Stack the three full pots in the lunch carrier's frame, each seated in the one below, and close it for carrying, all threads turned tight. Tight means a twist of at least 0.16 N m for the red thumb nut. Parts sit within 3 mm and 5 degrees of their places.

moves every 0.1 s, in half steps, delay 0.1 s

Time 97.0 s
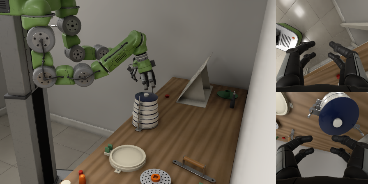C523 R523621552532594490500510599044t519470631i518531631m482530631r482470631e439601540 L508661699500600500590500544037t519527646i518474646m482474646r482526647e444603655

R507506430488434508500
R506508434489434506500e499490467
R506512434489434506500e499490469
R506520436489434504500e497494469 Le502496500
R506526436489434502500
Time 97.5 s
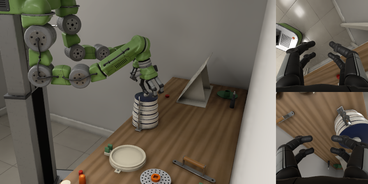C523 R525624535529596499443518580044t519470631i518530630m482530631r482470631e438599531 L508661699500600500590500544037t519527646i518474646m482474646r482526647e444602655

R505528438490434500500
R505530440490434500500
R504536444490434498500
R504540446490434498500
R504542446493434496500
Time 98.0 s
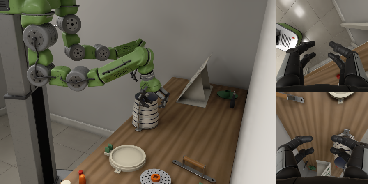C523 R527634521527596508408523533044t519470631i518530630m482530631r482470631e438600524 L508661699500600500590500544037t519527646i518474646m482474646r482526647e444602655

R506542444493434494500
R506544444491434492500
R504542446491436492500
R503540447494438490500
R504538452494440490500
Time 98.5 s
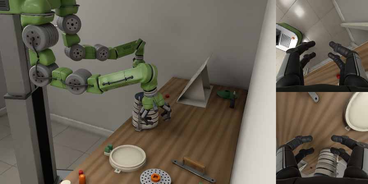C523 R529644508524595517406528481044t519470631i518530630m482530631r482470631e440600518 L508661699500600500590500544037t519527646i518474646m482474646r482526647e444602655

R502530462495454493500
R502518474495468493500
R499508485497484495500
hold
hold
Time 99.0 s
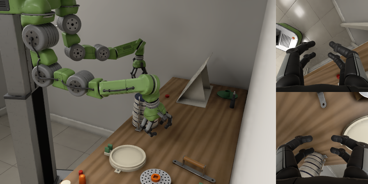C523 R530650501524595521418531452044t519470631i518530630m482530631r482470631e442600514 L508661698500600500590500544037t519527646i518474646m482474646r482526647e444602655

hold
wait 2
R498500500
R498500502
hold
hold
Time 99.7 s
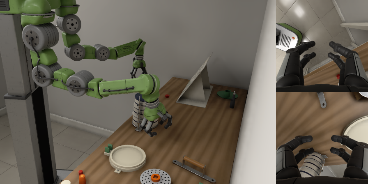C523 R530650502524595521418531452044t519470631i518530630m482530631r482470631e442601514 L508661699500600500590500544037t519527646i518474646m482474646r482526647e444602655

R498498500
hold
Rt500498502i500502502m500502502r500498502
Rt500490509i500511510m500511510r500489510
Rt500477515i500527516m500527516r500473516
Rt500463514i500533514m500533514r500467514
Ri500528507m500528507r500472507
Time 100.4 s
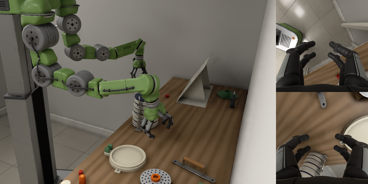C523 R530650502524595521418531452092t519447646i518555646m482555646r482445646e442600514 L508661699500600500590500544037t519527646i518474646m482474646r482526647e444602655

Rt499481501i500519501m500519501r500481501
Rt499491499m500510499r500490499
hold
hold
B502498500
B510493500
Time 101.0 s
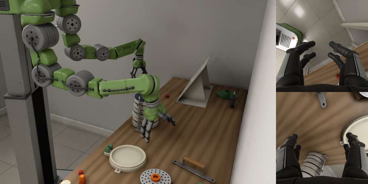C523 R530650502524595521418531452126t518426647i518574647m482574647r482426647e443600514 L508661699500600500590500544037t519527646i518474646m482474646r482526647e444602655

B522485500
B534477499
B542470499
B547467498
B549465499
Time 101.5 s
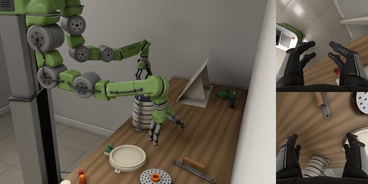C523 R544649490524595521418531453126t518426647i518574647m482574647r482426647e459600500 L522661687500600500590500544037t519527646i518474646m482474646r482526647e461602642

B547467499
B542470499
B535476499
B525483499
R495496503500500500500 B513491500
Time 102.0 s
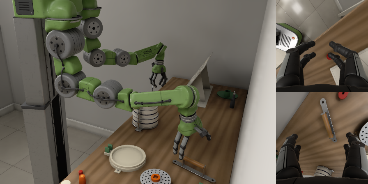C523 R564650473524595521417531453126t518426647i518574647m482574647r482426647e476601487 L543661671500600501590500543037t519527646i518474646m482474646r482526647e478602628

R495496505
hold
hold
hold
hold
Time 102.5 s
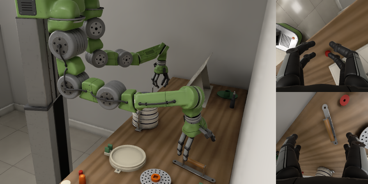C523 R566649472524595521418531453126t518426647i518574647m482574647r482426647e479600484 L545661669500600500590500543037t519527646i518474646m482474646r482526647e481602625

hold
L501498496
hold
hold
hold
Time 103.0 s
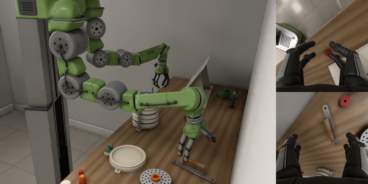C523 R567650471524595521417531453126t518426647i518574647m482574647r482426647e479600484 L546661668500600500590500543037t519527646i518474646m482474646r482526647e482602625

R499502494500492498500t500504500i500497500m500497500r500503500
R501506486498484498500t500509500i500491500m500491500r500509500
R500508480497478495500t500511500i500489500m500488500r500512500
R499510477497474495500t500510499i500490499m500489499r500511499
R499510477499472494500t500508499i500490499m500489499r500511499
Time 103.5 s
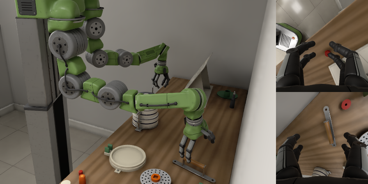C523 R567651469523595523424532443112t518436647i518564647m482563647r482437647e481600482 L546661669500600500590500543037t519527646i518474646m482474646r482526647e482602625

R501508478499472494500t500506500i500490500m500489500r500511500
R500508482497476493500t500505500i500488500m500487500r500512500
R499506485497482495500t500506500i500488500m500487500r500513500
R498504491498490498500t500507500i500489500m500488500r500512500
Rt500508500i500488500m500488500r500512500
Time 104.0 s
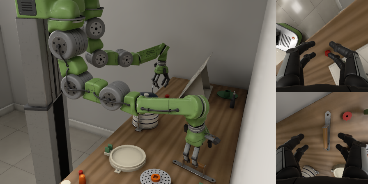C523 R567653464522594526439534428085t518446647i518547647m482545646r482454646e483599479 L546661668500600500590500543037t519527646i518474646m482474646r482526647e482602625

Rt500509500i500488500m500488500r500512500
R498498500500500500500t500509500i500488500m500488500r500512500
Rt500509500i500488500m500495500r500506500
Rt500510500i500495500m500495500r500505500
Rt500512500i500495500m500496500r500504500
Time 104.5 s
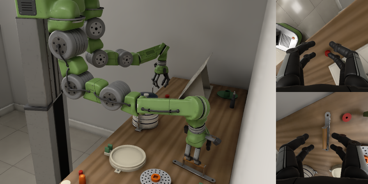C523 R567653464522594526440534428055t518460647i518531647m482531647r482469647e483599479 L546661669500600500590500543037t519527646i518474646m482474646r482526647e482602625

Rt500508500i500499500m500499500r500501500
Rt500508499i500485497m500486497r500514497
Rt500501500i500499500m500499500r500501500
R493508503t500505499i500495499m500495499r500505499
R486518507t500502500i500506501m500505501r500495501
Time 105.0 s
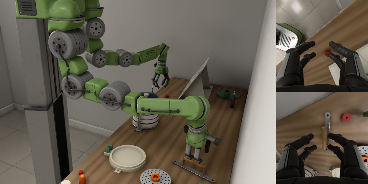C523 R567653464522594526440534428035t518471646i518522646m482522645r482478645e483599479 L546661669500600500590500543037t519527646i518474646m482474646r482526647e482602625

R483532513
R484540517
R488544516
R495536513
R500530510e503522503 Le502498500
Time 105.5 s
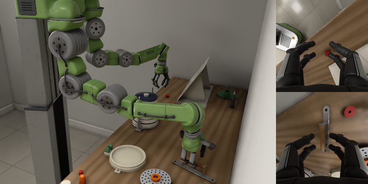C523 R564663468522594526440534428039t518473646i518527647m482527646r482473646e479604481 L546661669500600500590500543037t519527646i518474646m482474646r482526647e482602625

R503522507
R502512502
R500504500
R498502502
hold
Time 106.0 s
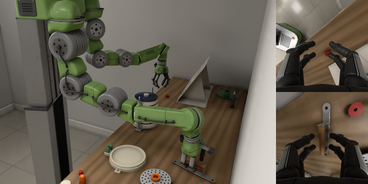C523 R565667469522594526440534428039t518473646i518528647m482527646r482473646e480607482 L546661669500600500590500543037t519527646i518474646m482474646r482526647e482602625

hold
hold
R498500498t500503500i500496500m500496500r500504500 L515498495
R498502498t500504500i500495500 L532498493
Rm500496500r500504500 L539498490
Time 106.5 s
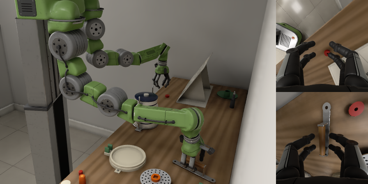C523 R565667469522594526440534428036t518474646i518526647m482526646r482474646e480607482 L548661668500600500590500543037t519527646i518474646m482474646r482526647e482602626

R498500500t500504500i500495500m500496500r500504500 L535500491
Rt500504500i500495500m500496500r500504500 L520498494
Ri500495500m500496500r500504500
Rt500504500i500495500m500496500r500504500
Rt500504500i500495500m500496500r500504500
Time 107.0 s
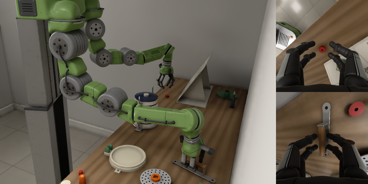C523 R565667469522594526440534428021t518481646i518518647m482519646r482481646e480607482 L554661667500600500590500543037t519527646i518474646m482474646r482526647e488600627

Ri500495500m500496500r500504500 L498498500
Rt500504500i500495500m500496500r500504500
Rt500499500i500499500m500496500r500504500
Rm500496500r500499500
Rt500506498i500490496m500492497r500509497
R498496500t500519492i500473487m500476488r500525488
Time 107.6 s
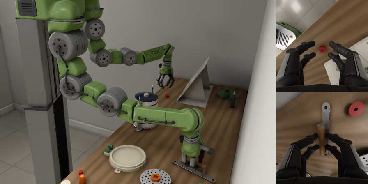C523 R565667469522594526440534428017t518482646i518515647m482515647r482483647e480607482 L554661667500600500590500543037t519527646i518474646m482474646r482526647e488600627

R498482500t500528485i500461475m500463476r500539476
R498462502t500529483i500459472m500461473r500541473 L498498500
R494440509500506500500t500528484m500461474r500539474
R489426520500512500500r500539475
R482428537500524498500
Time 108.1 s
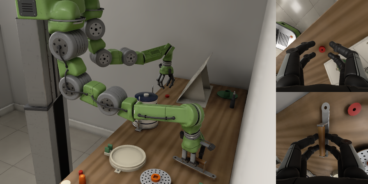C523 R565659470523594526438534429011t518486645i518513646m482513645r482486645e478605483 L554661667500600500590500543037t519527646i518474646m482474646r482526647e488600627

R476438552502532500500
R473446560502536500500
R475446560500538500500
R475448560500538500500
R477446560502538500500
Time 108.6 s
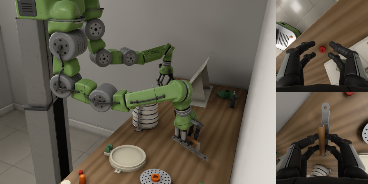C523 R559644484530594517420535451011t518486645i518513646m482513645r482486645e467606492 L554661667500600500590500543037t519527646i518474646m482474646r482526647e488600627

R475446560502538500500
R475448560502538502500
R475448558500536502500
R475446558500536500500
R475446558502536500500
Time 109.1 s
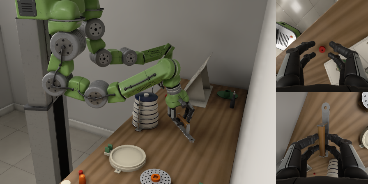C523 R553631499534594506408535480011t518486645i518513646m482513645r482486645e462605499 L554661667500600500590500543037t519527646i518474646m482474646r482526647e488600627

R475448558502538500500
R475448558500538502500
R476450554500534502500
R480460543502528500500
R485472530502520500500
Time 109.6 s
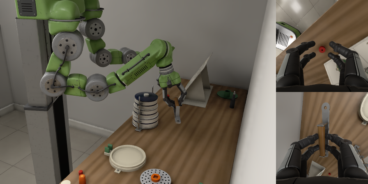C523 R548618514534594495407535511011t518486645i518513646m482513645r482486645e462599505 L554661667500600500590500543037t519527646i518474646m482474646r482526647e488600627

R491484514
R495492503500504500500
hold
hold
hold
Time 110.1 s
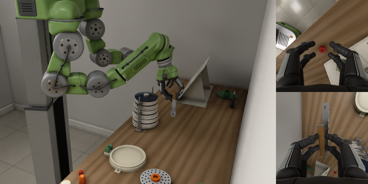C523 R547615517534594493408535518011t518486645i518513646m482513645r482486645e462598506 L554661667500600500590500543037t519527646i518474646m482474646r482526647e488600627

hold
B498502500
B491510500
B480520500
B470531501
R487490514 B463538501
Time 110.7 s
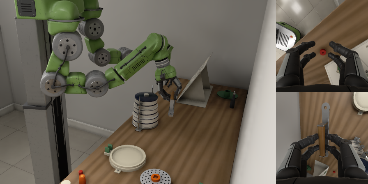C523 R541616523533594494408534518011t518486645i518513646m482513645r482486645e455598513 L549661673499600501590500543037t519527646i518474646m482474646r482526647e481600634

B458543501
B456545501
B457544501
B463539501
B469532501
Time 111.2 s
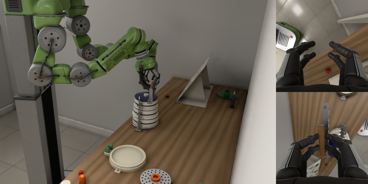C523 R521615547534594493408535517011t518486645i518513646m482513645r482486645e439598533 L528661697500600500590500544037t519527646i518474646m482474646r482526647e464600654

B478522501
B488512500
hold
hold
hold
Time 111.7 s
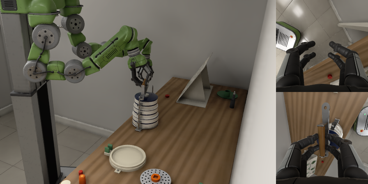C523 R514615555534594493408535518011t518486645i518513646m482513645r482486645e430598544 L521661705500600500590500544037t519527646i518474646m482474646r482526647e455600664

hold
Ri500459472r500538476
hold
hold
hold
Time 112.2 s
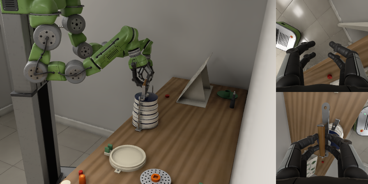C523 R514615555534594493408535517011t518486645i518513646m482513645r482486645e430598544 L521661705500600500590500544037t519527646i518474646m482474646r482526647e455600664

hold
hold
R502490509500504500500
R505480524500508500500e525496516 Le502498500
R508470539500516500500e536490524
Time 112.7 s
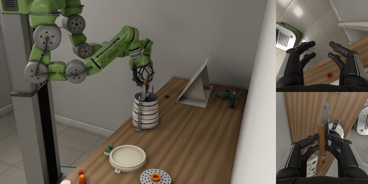C523 R515614557533594492408534520011t518486645i518513646m482513645r482486645e432597545 L521661705500600500590500544037t519527646i518474646m482474646r482526647e455600664

R508470549500522500500e534484530
R490484547500526500500e513488527
R468502536500524498500e490504518
R461510518500518498500e480512508
R468510505502512500500e484510501
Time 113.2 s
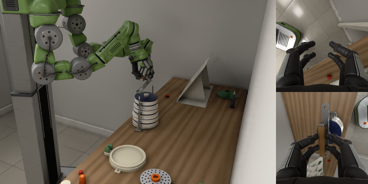C523 R513611567532594486414535536011t518486645i518513646m482513645r482486645e434596550 L521662705500600500590500544037t519527646i518474646m482474646r482526647e455599664

R480508500e492506500
Re500506502 Le504498501
hold
hold
hold
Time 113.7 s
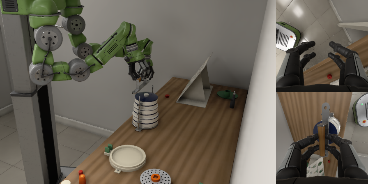C523 R510613568531594485415534540011t518486645i518513646m482513645r482486645e432598550 L521661705500600500590500544037t519527646i518474646m482474646r482526647e455599664

hold
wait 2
R497498497
hold
R497498497
hold
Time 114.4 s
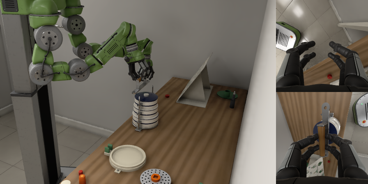C523 R510613567531594485415534540011t518486645i518513646m482513645r482486645e432598550 L521661705500600500590500544037t519527646i518474646m482474646r482526647e455600664

hold
R510500500500502502500
R524506501499504504500
R534512503499504504500
R534518503499502504500
R520520502i500459470m500462475e516502503
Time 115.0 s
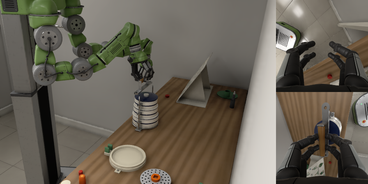C523 R515615568528595484415532541011t518486645i518513646m482513645r482486645e438597552 L521661705500600500590500544037t519527646i518474646m482474646r482526647e455600664

R504520499
R495518497
R493520496
R497518497e498512498
R498518498e497508497
